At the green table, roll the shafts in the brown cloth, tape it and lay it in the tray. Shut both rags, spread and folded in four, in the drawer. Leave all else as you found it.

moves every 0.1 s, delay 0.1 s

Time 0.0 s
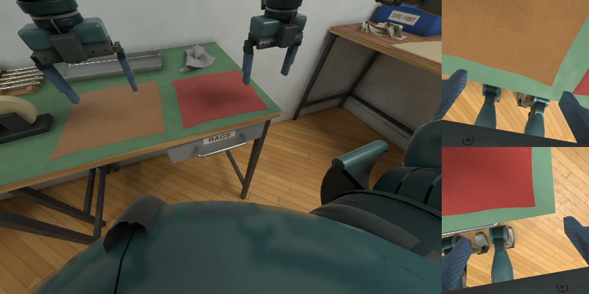C551 R532558354501600500592500538110e595513317 L436556331500600500592500539110e396512269 E477551

hold
E510499
E534496
E567491
E599487
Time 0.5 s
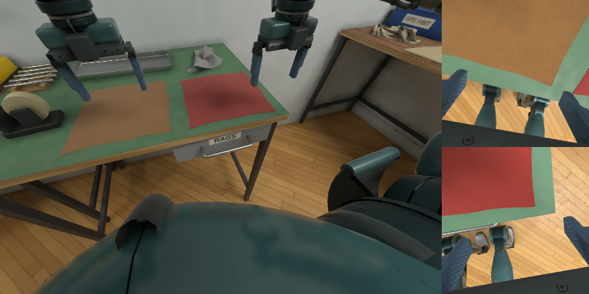C550 R546558349501600500596500527110e604514305 L448556338500600500596500528110e401513281 E484550

E621484
E628483
E618485
E593488
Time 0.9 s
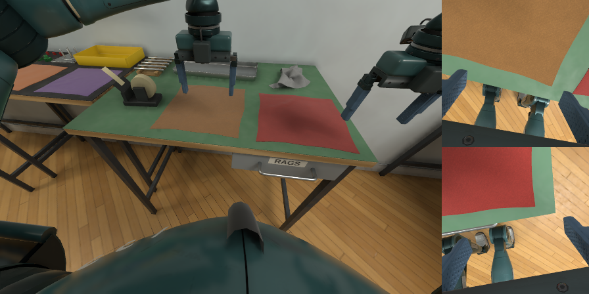C546 R598559310500600499597500475110e627515243 L507557349500600500597500476110e438514323 E514546

E557493
hold
hold
hold
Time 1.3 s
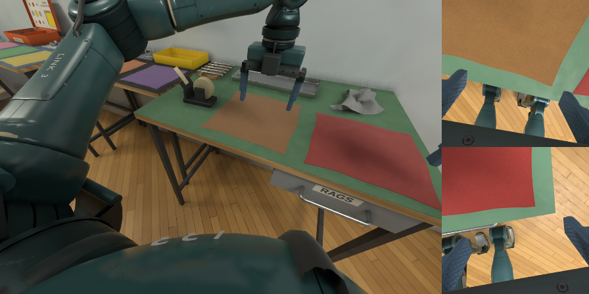C545 R611560289500600499590500457110e627515217 L530558345500600500591500458110e457514333 E525545

hold
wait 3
R500495500e500495500 L500495500e500495500
R500488500e500488500 L500488500e500488500
R500480500e500481500 L500480500e500481500
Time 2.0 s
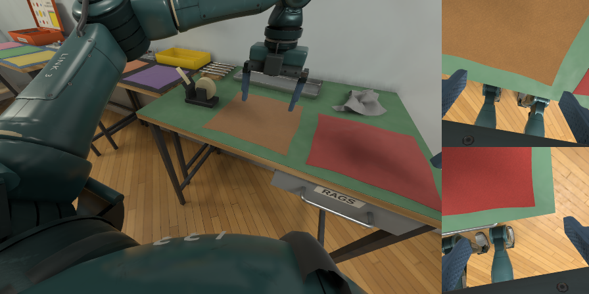C545 R611559289500600499590500457110e626514217 L530558345500600500591500458110e457513333 E525545

R500475500e500477500 L500475500e501477499
R500473500e499477501 L500473500e501476499
R500478500e500479500 L500478500e500479500
R500480500e500479500 L500479500e500479500
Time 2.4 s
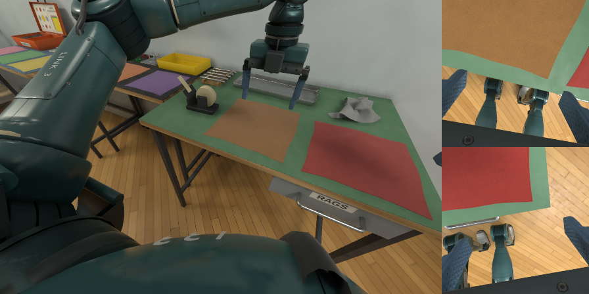C545 R612558289500600499590500457110e626514217 L530556345500600500591500458110e458512333 E525545

R500480500e500479500 L500480500e500479500
R500483500e500481500 L500484500e500481501
R500491500e501487500 L500491500e499487501
L500498500
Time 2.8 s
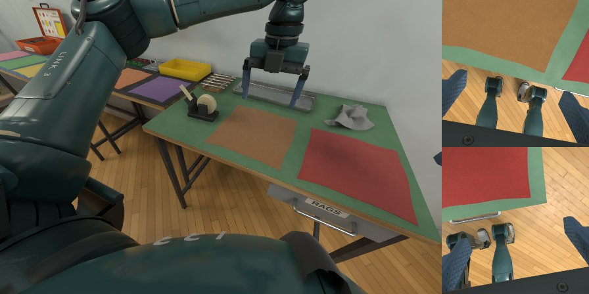C545 R612559289500600499590499457110e627515217 L530557345500600500591500458110e457513333 E525545

hold
R500500500 L500500500
hold
hold
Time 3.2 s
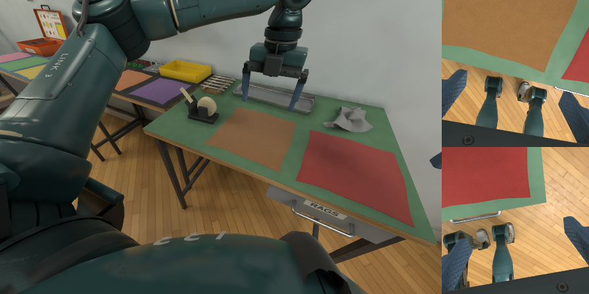C545 R611560289500600499590500457110e627516217 L530558345500600500591500458110e457514333 E525545

B501501498
B503505495
B506510490
B509514485
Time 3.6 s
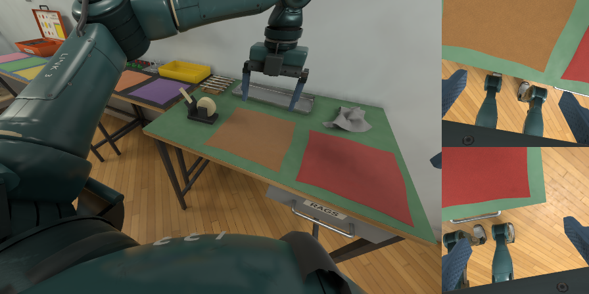C545 R611560289500600499590500457110e626515217 L530558345500600500591500458110e457514334 E525545

B511518480
B514522476
B516526472
B518528468
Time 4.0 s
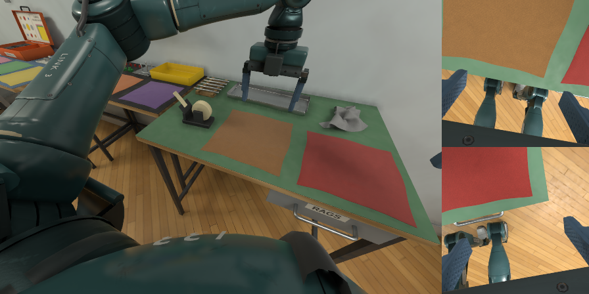C545 R611560289500600499590500457110e625515217 L530558345500600500591500458110e458514335 E525545

B520531465
B522533463
B523535461
B523536459
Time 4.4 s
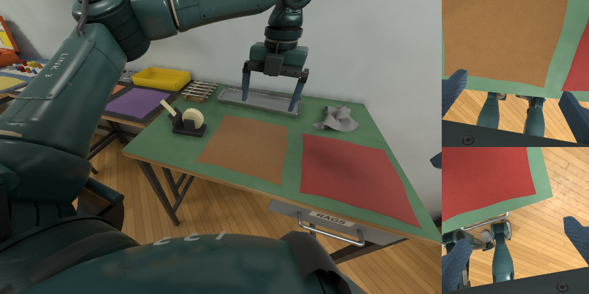C545 R611560289500600499590500457110e625515217 L530558345500600500591500458110e458514336 E525545

B524537458
B524537458
B524537459
B523536460
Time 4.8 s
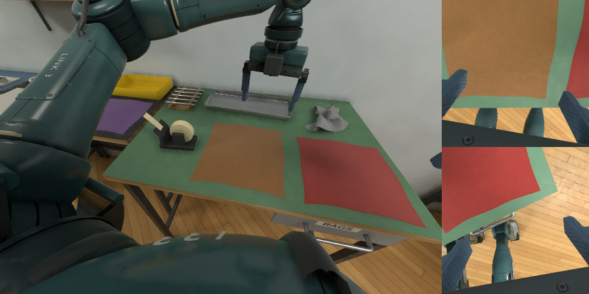C545 R611560289500600499590500457110e625515217 L530558345500600500591500458110e458514336 E525545

B523534462
B521532464
B519530467
B517527470
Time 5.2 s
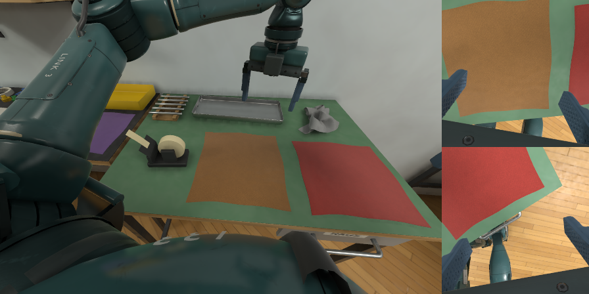C545 R611560289500600499590500457110e625515217 L530558345500600500591500458110e457514335 E525545

B515523474
B513520477
B510517481
B507512486
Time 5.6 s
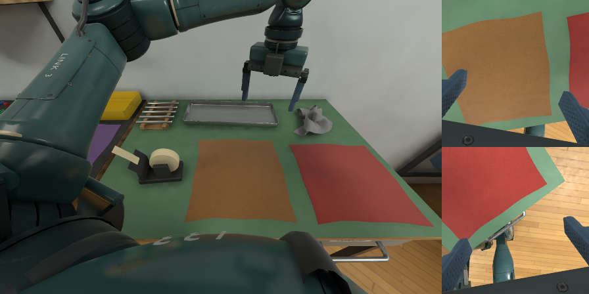C545 R611560289500600499590500457110e626515217 L530558345500600500591500458110e457514334 E525545

B505508492
hold
hold
hold
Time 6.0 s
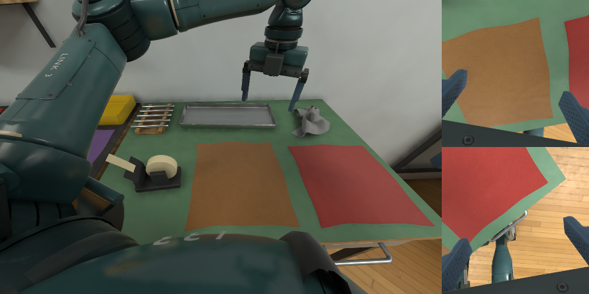C545 R611560289500600499590499457110e627515217 L530558345500600500591500458110e457514333 E525545

hold
hold
L493502502501502500500
L485505504502504501491
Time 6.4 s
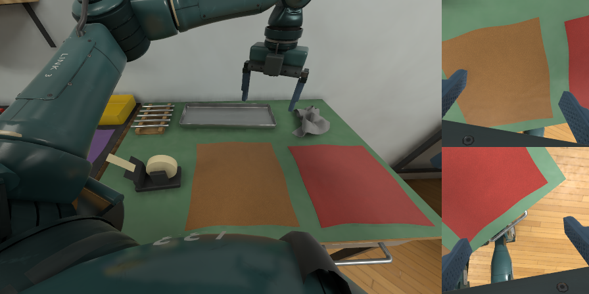C545 R611560289500600499590500457110e627515217 L530558345500600500590500457110e456514333 E525545

L473509508503508502500
L463512510503511503486
L457513512504512503500
L454514513505513504493e461507498
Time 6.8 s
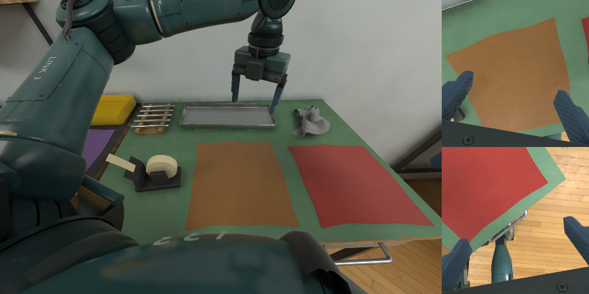C545 R611560289500600499590500457110e627515217 L517562349497600504584505446093e443518334 E525545

L454514513505513504500e460506495
L454514513504513504492e460508493
L455514513504513504500
L455515513505513504493
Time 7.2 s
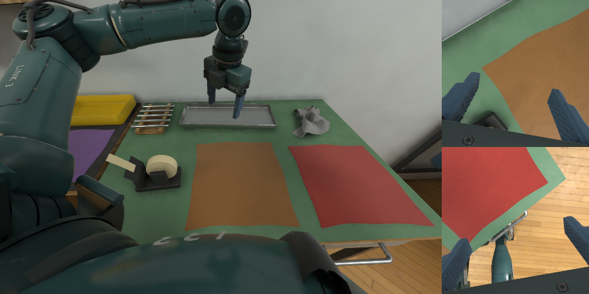C545 R611560289500600499590500457110e627515217 L497568354494599513571513431078e426521331 E525545

L455514513505513503500
L454514513505513503492
L455514512505513504500
L455514512505513504493
